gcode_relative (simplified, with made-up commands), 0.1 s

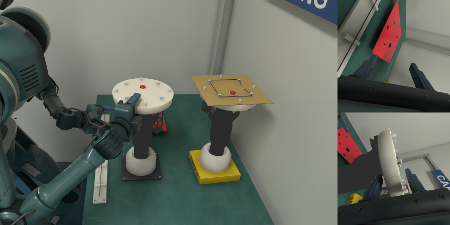R 430 -62 1021, 39 92 0, 0 -1 100, 55. L 344 186 805, 78 52 -35, 30 19 94, 80. Base. Camera 379 -857 1505, 16 83 -54, 99 -15 7

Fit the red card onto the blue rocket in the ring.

T1 G91 G1 X-4.3 Y-9.3 Z-0.1
